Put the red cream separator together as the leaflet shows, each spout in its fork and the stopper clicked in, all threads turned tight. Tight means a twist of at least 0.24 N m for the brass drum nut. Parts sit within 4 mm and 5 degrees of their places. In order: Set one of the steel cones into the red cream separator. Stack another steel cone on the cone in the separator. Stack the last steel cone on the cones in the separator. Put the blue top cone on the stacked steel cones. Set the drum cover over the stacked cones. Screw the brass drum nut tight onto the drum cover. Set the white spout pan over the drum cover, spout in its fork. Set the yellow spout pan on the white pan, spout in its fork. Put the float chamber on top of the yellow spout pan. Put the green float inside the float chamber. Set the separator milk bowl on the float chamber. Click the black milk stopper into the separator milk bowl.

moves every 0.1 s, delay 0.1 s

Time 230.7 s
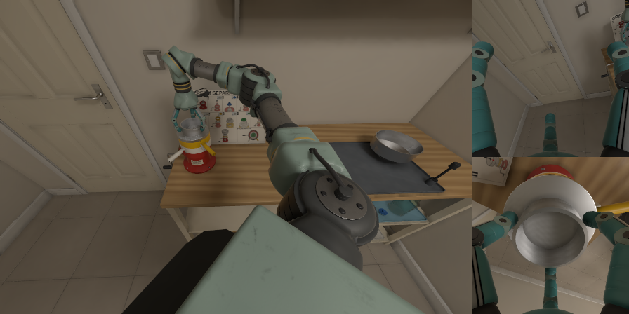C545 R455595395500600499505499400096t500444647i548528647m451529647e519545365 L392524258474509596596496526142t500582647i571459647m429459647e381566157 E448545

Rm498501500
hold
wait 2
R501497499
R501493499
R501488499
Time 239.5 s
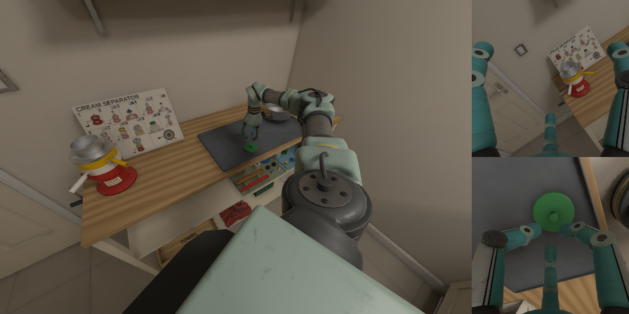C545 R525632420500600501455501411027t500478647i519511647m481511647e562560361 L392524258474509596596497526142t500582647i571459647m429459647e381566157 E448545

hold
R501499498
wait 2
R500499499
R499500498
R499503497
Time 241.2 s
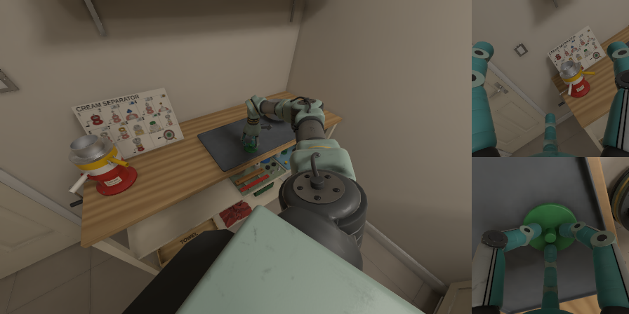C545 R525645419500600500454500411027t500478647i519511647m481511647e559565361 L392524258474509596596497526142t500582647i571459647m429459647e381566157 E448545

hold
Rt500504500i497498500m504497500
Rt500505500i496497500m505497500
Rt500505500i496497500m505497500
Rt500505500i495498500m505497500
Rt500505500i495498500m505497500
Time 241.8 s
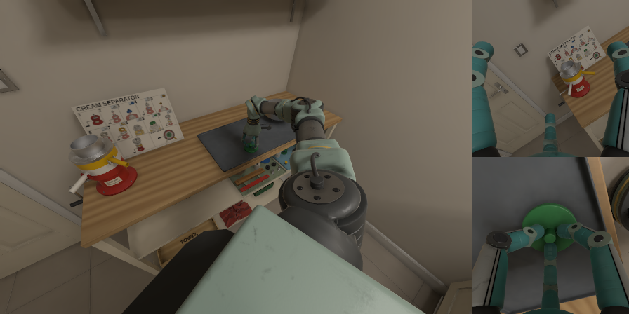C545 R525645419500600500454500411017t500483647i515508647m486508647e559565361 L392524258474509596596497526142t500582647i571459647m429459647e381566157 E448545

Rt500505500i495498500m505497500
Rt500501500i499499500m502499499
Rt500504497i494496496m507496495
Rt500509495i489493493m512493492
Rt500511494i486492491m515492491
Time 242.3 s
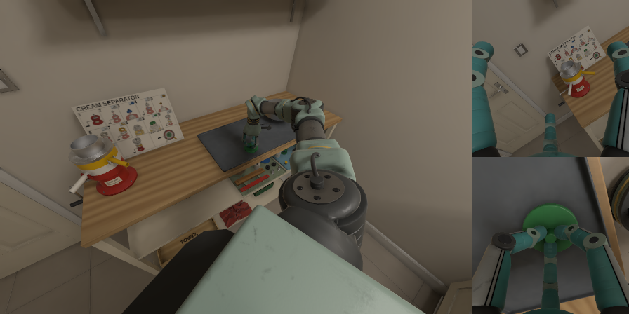C545 R525645419500600500454500411010t500486646i512507647m489506646e560565361 L392524258474509596596497526142t500582647i571459647m429459647e381566157 E448545

R500497499m514492492
R500493499
R500486499501499501500
R497475497504499501500
R494463496507499501500
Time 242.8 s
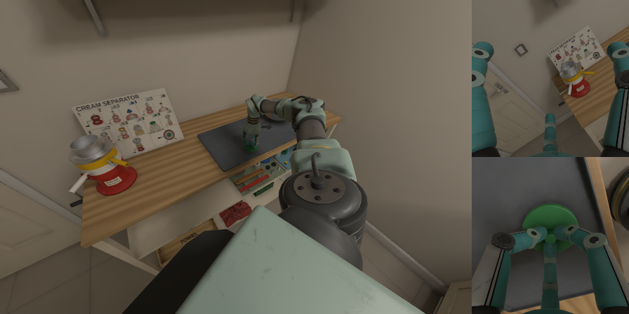C545 R524641419500600501455501411010t500487646i512507646m489506646e561563361 L392524258474509596596496526142t500582647i571459647m429459647e381566157 E448545

R489450494510498501500
R486440493514497501500
R482434492517496502500
R480433491518496502500
R477433490518495502500
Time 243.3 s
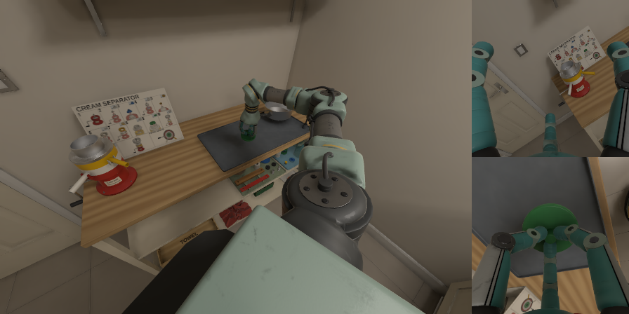C545 R518617417497597522459519411010t500487646i512507646m489506646e572555357 L392524258474509596596497526142t500582647i571459647m429459647e381566158 E448545

R475435489518495502500
R471437488518494503500
R469440488518493503500
R468447488515493503500
R469456488512493503500e487492505
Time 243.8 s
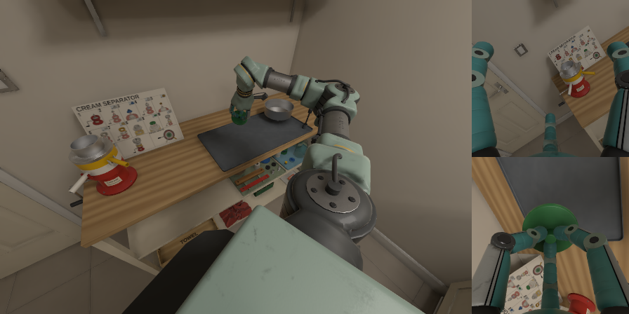C545 R505590414490588547466541415010t500487646i512507646m489506646e573551357 L392524258474509596596496526142t500582647i571459647m429459647e381566158 E448545

R474469490508494502500e487492505
R480480493506496501500
R489490495
R495495497501499500500
hold
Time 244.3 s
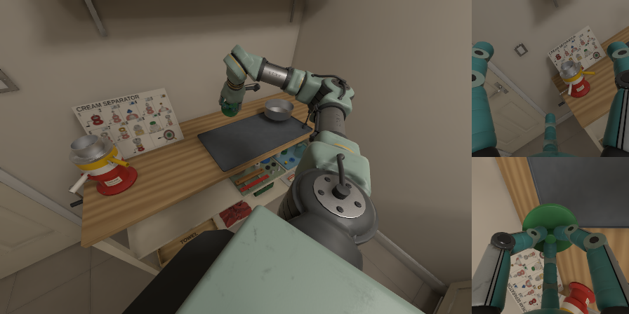C545 R497582411486584553470548417010t500487646i512507646m489506646e570549359 L392524258474509596596496526142t500582647i571459647m429459647e381566158 E448545

hold
hold
B501500503
B503499512
B507497525
B510495538
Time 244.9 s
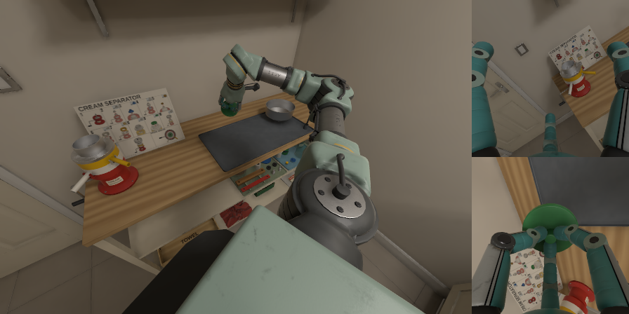C545 R497582411486584553470547417010t500487646i512507646m489506646e567549360 L392524258474509596596497526142t500582647i571459647m429459647e381566157 E448545

B513494550
B516494560
B518493568
B519492573
B520492575
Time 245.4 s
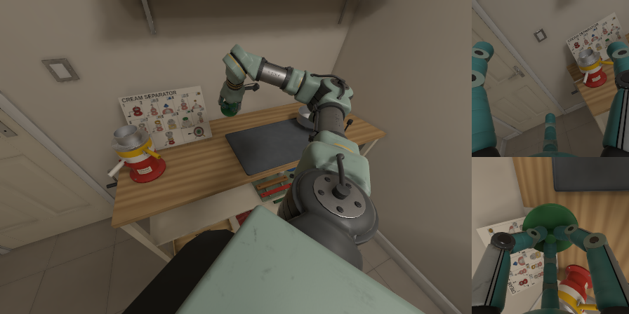C545 R496582411486584553470547417010t500487646i512507646m489506646e565549361 L392524258474509596596496526142t500582647i571459647m429459647e382566155 E448545

Rm513493493 B521493575
B520493573
B518493569
B516493561
B514494552
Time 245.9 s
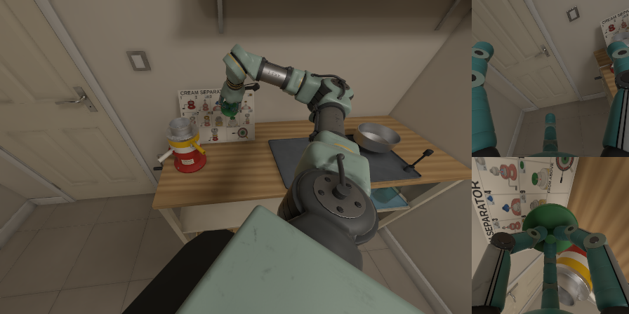C545 R497582411486584553470547417010t500487646i512507646m489506646e570549358 L392524258474509596596496526142t500582647i571459647m429459647e381566157 E448545

B511496541
B507497528
B503498514
hold
hold
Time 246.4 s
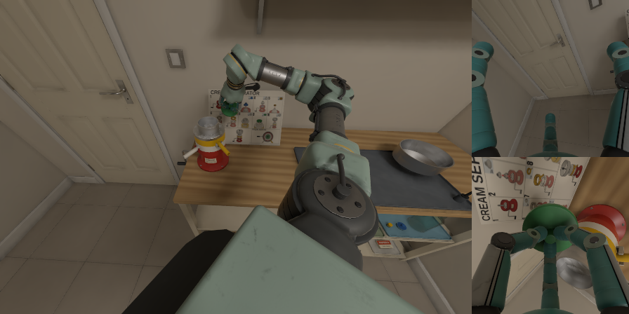C545 R497582411486584553470547417010t500487646i512507646m489506646e571549358 L392524258474509596596496526142t500582647i571459647m429459647e381566157 E448545

hold
hold
hold
hold
hold
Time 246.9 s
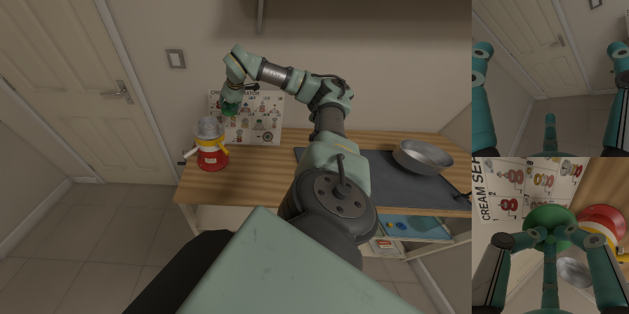C545 R497582411486584553470547417010t500487646i512507646m489506646e570549358 L392524258474509596596496526142t500582647i571459647m429459647e381566157 E448545

hold
R494496496499499500500
R486494494496497499500
R474489490491494497500
R466483485485492494500
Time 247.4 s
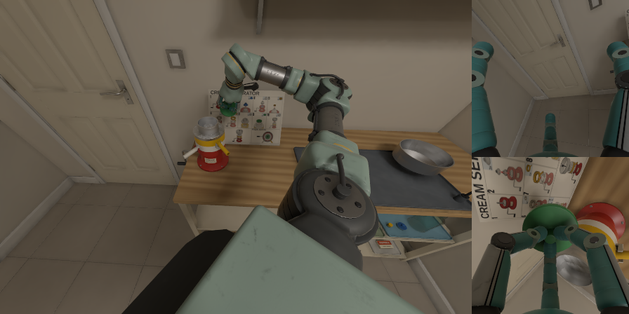C545 R494581410486585550472545415010t500487646i512507646m489506646e565548360 L392524258474509596596497526142t500582647i571459647m429459647e381566158 E448545

R459475481478490492500
R457471478473490490500
R462473478472491489500
R469481480475493490500
R480497485481495492500
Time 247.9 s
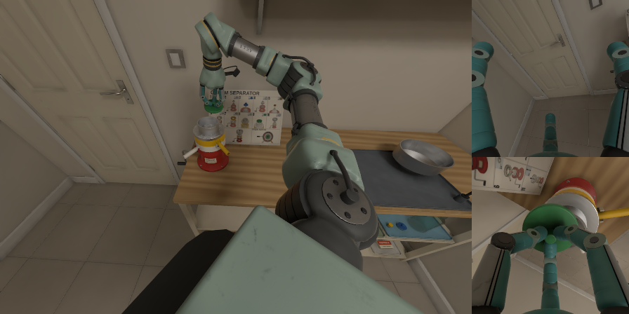C545 R476572401494599512490511401010t500487646i512507646m489506646e540536365 L392524258474509596596496526142t500582647i571459647m429459647e381566157 E448545

R488513490487497494500
R495525495493498497500
R499530498
R501526499
R501519499
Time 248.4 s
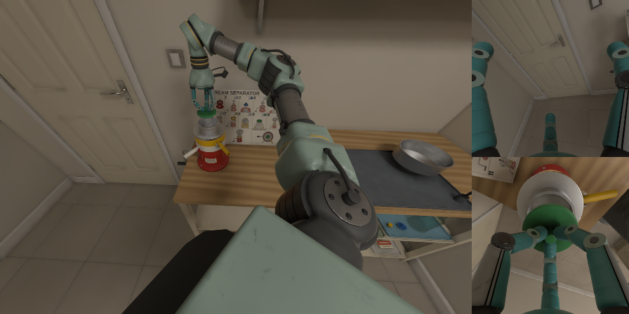C545 R473580398500600500494500400010t500487646i512507646m489506646e533539366 L392524258474509596596496526142t500582647i571459647m429459647e381566157 E448545

hold
R501503499
hold
R501499499
hold
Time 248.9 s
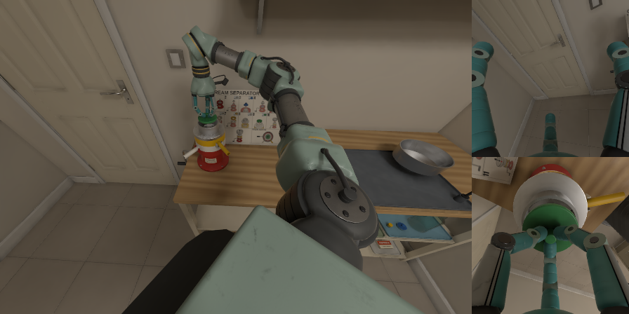C545 R473584398499600500493500400010t500487646i512507646m489506646e534541366 L392524258474509596596496526142t500582647i571459647m429459647e381566157 E448545

hold
R501501499
R501504499
R500510499
R500516499
R500521499
R501523499i488491493m514494493
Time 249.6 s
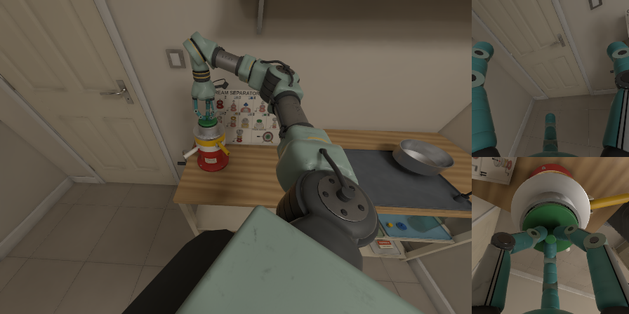C545 R473590398499600500493500400010t500487646i512507646m489506646e534544366 L392524258474509596596496526142t500582647i571459647m429459647e381566157 E448545

R501520499
R501515499
R501509499
R501505499
Rt500511495i486492492m512493493
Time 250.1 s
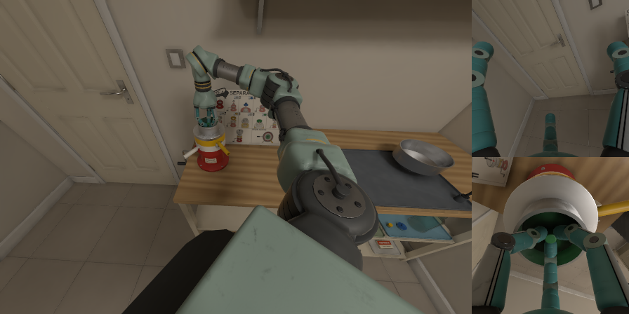C545 R473596398499600500493500400010t500487646i512506646m490506647e535548366 L392524258474509596596496526142t500582647i571459647m429459647e381566157 E448545

hold
R500499499
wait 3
Rt500508496i490494494m509495495
Rt500503499i496498499m503498499
R501498499t500499500i501500500m499500500
Rt500498500i502501500m498501500
Rt500497500i502501500m498501500
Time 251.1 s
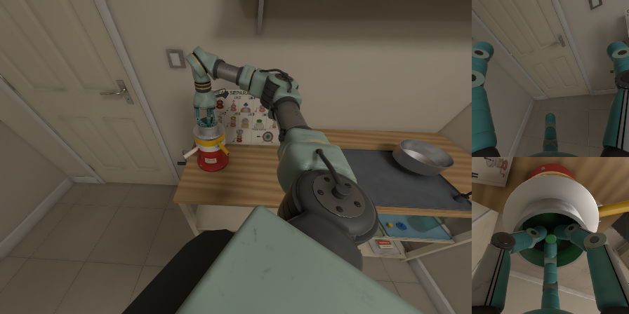C545 R473596398499600500493500400013t500485647i514507647m488507647e535548366 L392524258474509596596496526142t500582647i571459647m429459647e381566157 E448545

hold
Ri502501500
Rt500500499
hold
Ri502501500
R501498499
R501494499
R501490499
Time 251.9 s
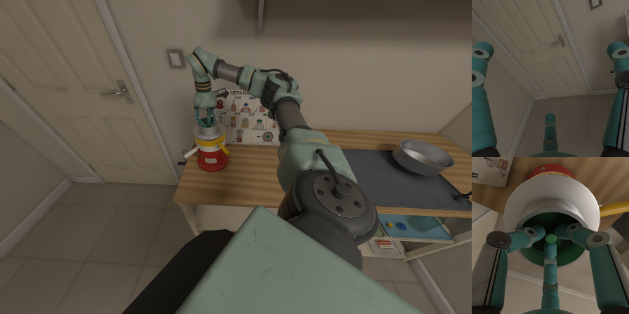C545 R473596398499600500493500400016t500483646i515508646m487508647e535548366 L392524258474509596596496526142t500582647i571459647m429459647e381566157 E448545

R500482499
R500476498t500500501i500500501m498501500
R500471499
R501470499t500499501i499500500
R501475499
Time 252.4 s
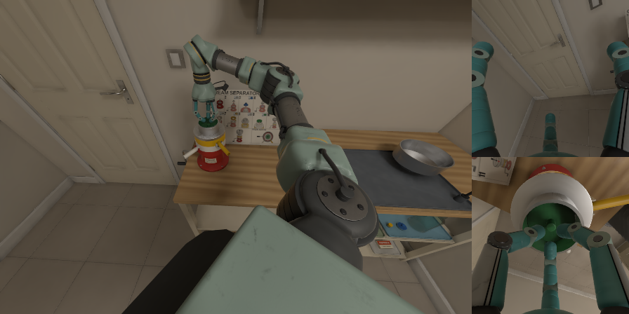C545 R473586399499600500493500400018t500483647i516509647m485509647e534543366 L392524258474509596596496526142t500582647i571459647m429459647e381566157 E448545

R501482499
R501490499499500500500
R501495499
hold
hold
